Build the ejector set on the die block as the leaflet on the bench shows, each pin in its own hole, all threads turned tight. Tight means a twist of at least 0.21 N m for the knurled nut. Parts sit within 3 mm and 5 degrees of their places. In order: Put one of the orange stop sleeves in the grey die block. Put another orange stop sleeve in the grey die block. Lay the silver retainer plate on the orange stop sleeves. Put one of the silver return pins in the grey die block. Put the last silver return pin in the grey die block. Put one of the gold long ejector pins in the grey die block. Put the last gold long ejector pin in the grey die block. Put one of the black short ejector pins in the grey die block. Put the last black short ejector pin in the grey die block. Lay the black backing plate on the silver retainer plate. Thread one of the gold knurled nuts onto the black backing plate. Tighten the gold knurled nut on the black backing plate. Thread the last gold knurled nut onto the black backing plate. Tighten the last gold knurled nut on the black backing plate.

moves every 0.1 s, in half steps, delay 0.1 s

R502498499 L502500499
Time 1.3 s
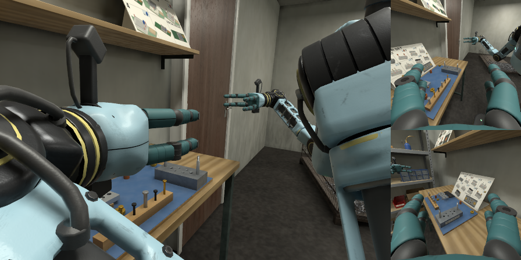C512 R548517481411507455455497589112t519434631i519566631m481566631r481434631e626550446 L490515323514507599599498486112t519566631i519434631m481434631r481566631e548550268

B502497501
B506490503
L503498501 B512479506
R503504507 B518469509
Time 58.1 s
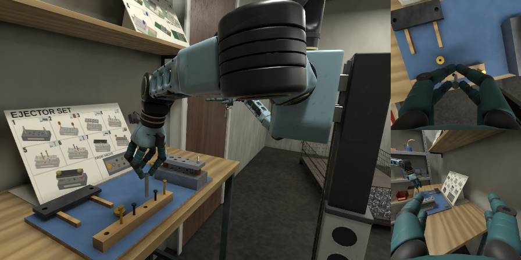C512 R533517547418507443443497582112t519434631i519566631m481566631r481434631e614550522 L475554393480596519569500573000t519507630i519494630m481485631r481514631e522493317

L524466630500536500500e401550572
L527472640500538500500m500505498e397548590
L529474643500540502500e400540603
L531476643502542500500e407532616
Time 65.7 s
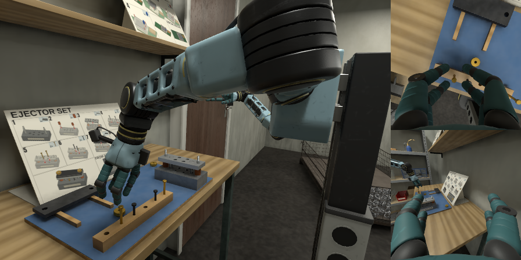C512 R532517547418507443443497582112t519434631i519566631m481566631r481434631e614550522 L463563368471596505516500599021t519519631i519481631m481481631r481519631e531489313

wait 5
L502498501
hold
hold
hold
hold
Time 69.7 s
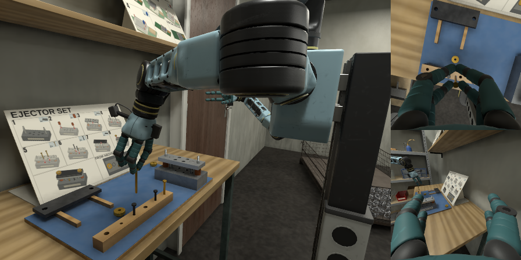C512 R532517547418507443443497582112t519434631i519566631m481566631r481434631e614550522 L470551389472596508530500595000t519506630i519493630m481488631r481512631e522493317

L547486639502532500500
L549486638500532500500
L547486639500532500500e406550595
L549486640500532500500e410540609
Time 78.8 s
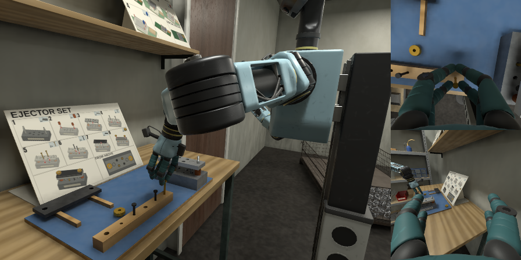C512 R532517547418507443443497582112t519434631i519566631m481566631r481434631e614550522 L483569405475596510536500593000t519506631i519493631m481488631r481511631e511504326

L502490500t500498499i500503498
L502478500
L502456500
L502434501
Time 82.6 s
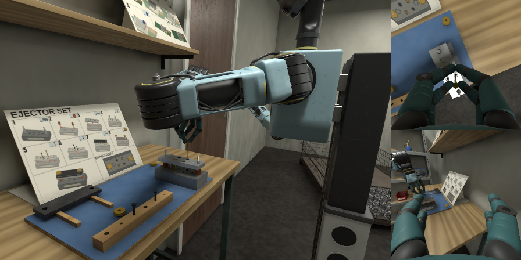C512 R532517547418507443443498582112t519434631i519566631m481566631r481434631e614550522 L499548448484596521579500562000t519506631i519493631m481488631r481512632e491510363

L500522500
L500528500
L501534498
L501538498
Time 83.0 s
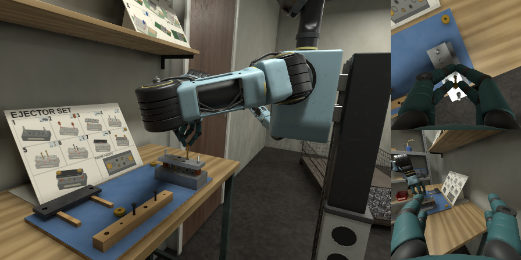C512 R532517547418507443443498582112t519434631i519566631m481566631r481434631e614550522 L499552448484596521579500562000t519506631i519493631m481488631r481512632e491511363

L501538498
L501538498
L501534498
L501530498
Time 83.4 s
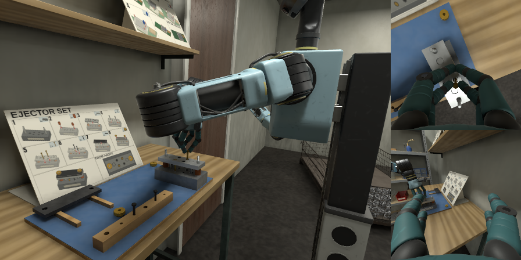C512 R532517547418507443443498582112t519434631i519566631m481566631r481434631e614550522 L499558448484596521579500562000t519506631i519493631m481488631r481512632e492514362

L501524498
L501518498
L501510498t500501500i500500499m500504498r500496498
Lt500507500i500495500m500499499r500502499
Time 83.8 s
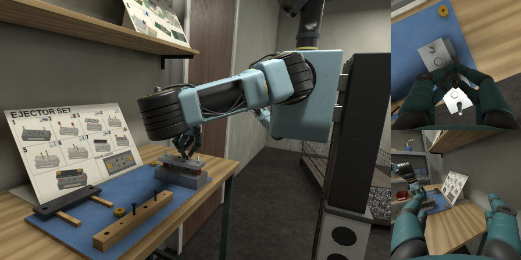C512 R532517547418507443443498582112t519434631i519566631m481566631r481434631e614550522 L499562448484596521579500562000t519506631i519493631m481488631r481512632e492515362

L501502498t500510501i500491501m500496500r500505500
Li500491501m500495500r500505500
Lt500505500r500504500
Lm500498500
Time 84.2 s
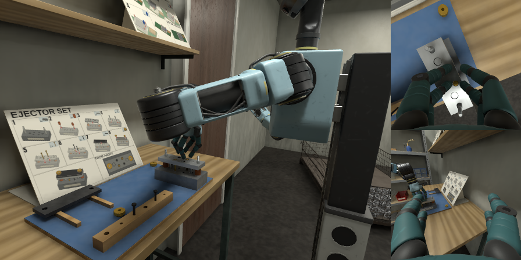C512 R532517547418507443443498582112t519434631i519566631m481566631r481434631e614550522 L499562448484596521579500562014t519516631i519485631m481484631r481516631e492516362

Lr500501500
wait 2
L501490496
L498480492t500502500i500498500m500498500r500502500
L492472475500494500500
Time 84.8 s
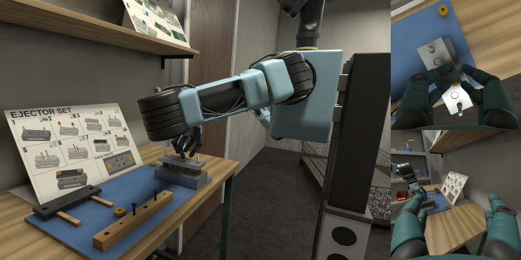C512 R532517547418507443443498582112t519434631i519566631m481566631r481434631e614550522 L499562448484596521579500562018t519517631i519483631m481483631r481517631e492516362

L483472455500488500500
L469482425500480502500
L458494399500474500500
L452504382500470500500
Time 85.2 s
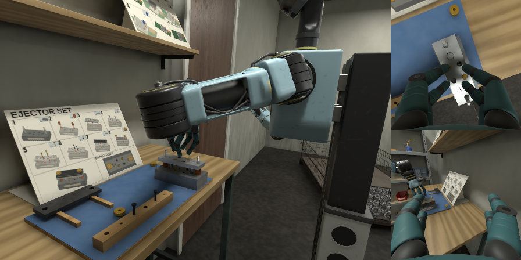C512 R533517547418507443443498582112t519434631i519566631m481566631r481434631e614550522 L495558438482596520573500568021t519519631i519481631m481481631r481519631e495512352

L450510372500466500500
L447514371500466500500
L447514369499466502500
L447514369499466502500
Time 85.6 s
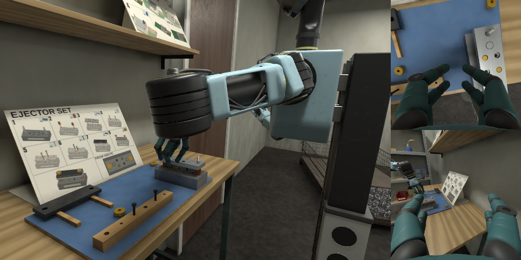C512 R532517547418507443443497582112t519434631i519566631m481566631r481434631e614550522 L486560418478596517559499581021t519519631i519481631m481481631r481519631e505506332

L447514369499464502500
L447514369500464500500
L447514371500466500500
L448516373500466500500
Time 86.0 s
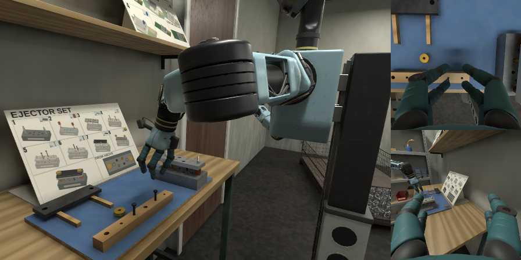C512 R532517547418507443443497582112t519434631i519566631m481566631r481434631e614550522 L477563397475596512542499591022t519519631i519481631m481481631r481519631e518497320

L452516380498468500500
L458518399499472502500
L469518423499480502500
L482514451
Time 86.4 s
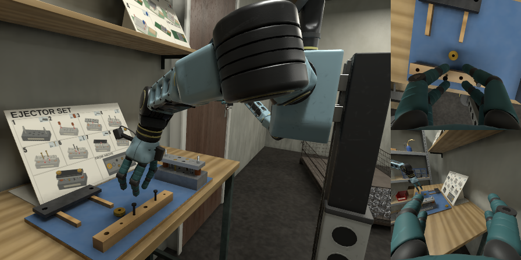C512 R532517547418507443443497582112t519434631i519566631m481566631r481434631e614550522 L470565381474596508529500596022t519519631i519481631m481481631r481519631e525492316

L491508473500494500500
hold
L501502496
hold
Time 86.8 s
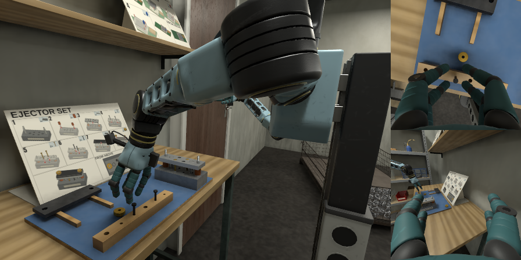C512 R532517547418507443443497582112t519434631i519566631m481566631r481434631e614550522 L468567377473596507525499597022t519519631i519481631m481481631r481519631e527490315

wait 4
L502498501
hold
hold
L502500501
hold
hold
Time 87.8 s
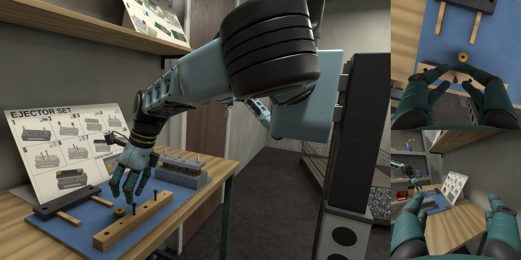C512 R532517547418507443443497582112t519434631i519566631m481566631r481434631e614550522 L468567377473596507525500597022t519519631i519481631m481481631r481519631e527490315

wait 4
L501502498
L501508498
L501518498
L500524500t500496500i500506500m500506500r500494500
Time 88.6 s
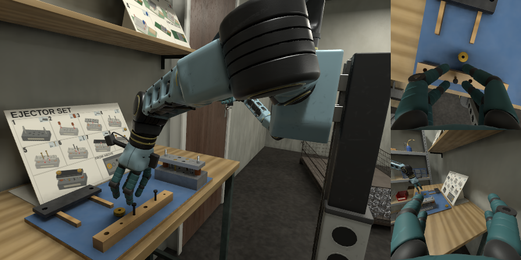C512 R532517547418507443443497582112t519434631i519566631m481566631r481434631e614550522 L468568377473596507525500597022t519519631i519481631m481481631r481519631e527490315

L500524500
L500518500t500496500i500506500r500494500
Lt500495500i500506500m500506500r500494500
Li500506500m500506500r500494500
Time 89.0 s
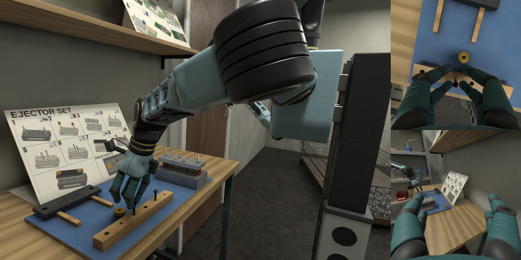C512 R532517547418507443443497582112t519434631i519566631m481566631r481434631e614550522 L468571377473596507525500597012t519515631i519487631m481486631r481514631e526491315

Lt500495501i500506500m500501500r500499500
Lt500495500i500506499
L502502500t500495500i500505500m500500499
Lt500498499i500502499m500504498r500496498
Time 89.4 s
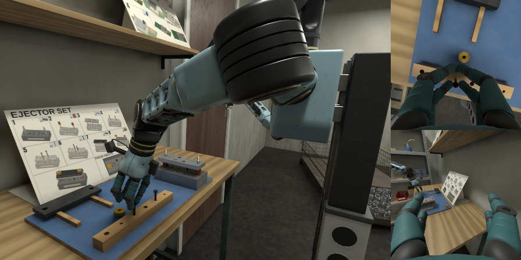C512 R532517547418507443443497582112t519434631i519566631m481566631r481434631e614550522 L468572377473596507525500597000t519509631i519493631m481487632r481513632e525492315

Lt500497498i500506497m500509497r500491497
Lt500494497i500509495m500513495r500487495
L502496500t500498499i500504498m500507498r500493498
L502488500
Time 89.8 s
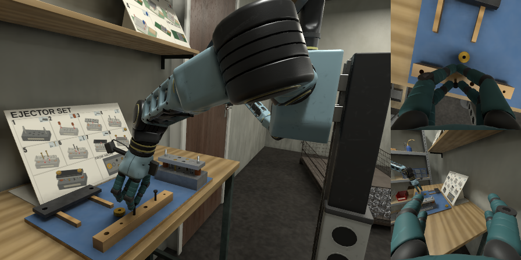C512 R532517547418507443443497582112t519434631i519566631m481566631r481434631e614550522 L468572377473596507525500597000t519507631i519495630m481488631r481512631e525492315

L502474500
L502450500
L505428505e516492492
L512418522498506500500e507500496
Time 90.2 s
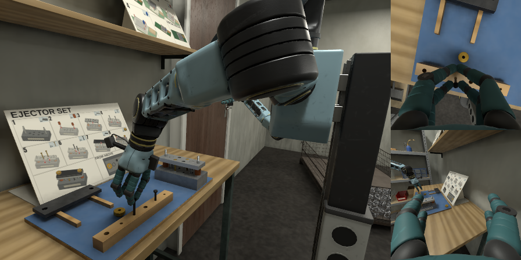C512 R532517547418507443443497582112t519434631i519566631m481566631r481434631e614550522 L468567377473596507525500597000t519508631i519495630m481488632r481512632e526491315

L521424544498512500500
L533442576500520500500
L544460602500526500500
L553474621500532500500i500503498
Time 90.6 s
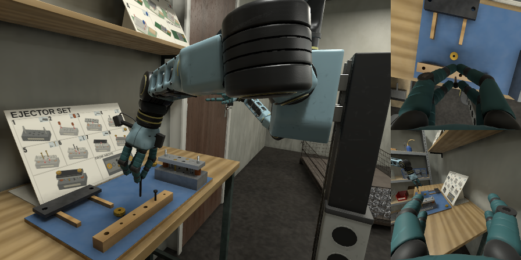C512 R532517547418507443443497582112t519434631i519566631m481566631r481434631e614550522 L471556385474596509532500595000t519508631i519495630m481488632r481512632e526491315

L558480632500534500500
L561482635500536500500
L561484635502536500500
L562484635502536500500i500503499
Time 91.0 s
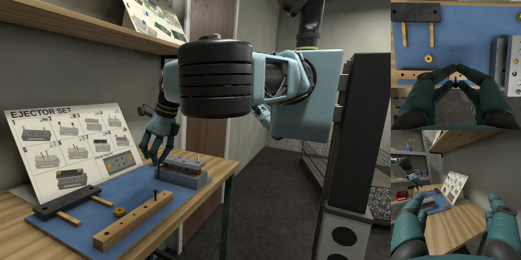C512 R532517547418507443443497582112t519434631i519566631m481566631r481434631e614550522 L481552409476596513551501586000t519508631i519494630m481488632r481512632e510501326

L562484635502536500500e414546610
L562486631502536500500
L558488624500534500500
L548494603500528500500
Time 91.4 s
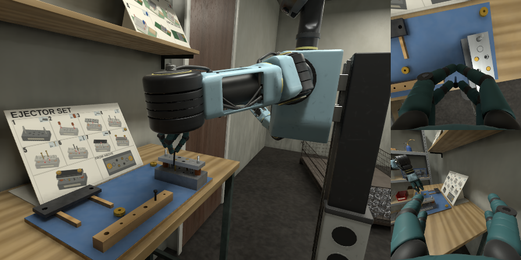C512 R532517547418507443443497582112t519434631i519566631m481566631r481434631e614550522 L490550428479596518565500576000t519508631i519494630m481488632r481512632e499506340

L538500579502522501500
L525502549502514501500i500504498
L514504523
hold
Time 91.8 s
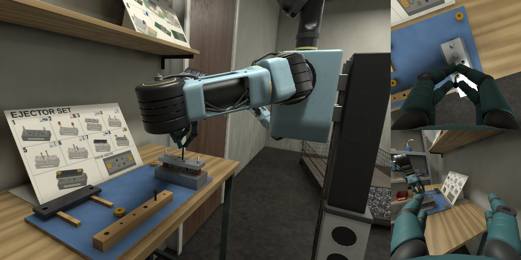C512 R532517547418507443443498582112t519434631i519566631m481566631r481434631e614550522 L495550441481596520573501568000t519508631i519494630m481488632r481512632e493510355

L504502501i500504499
hold
hold
hold
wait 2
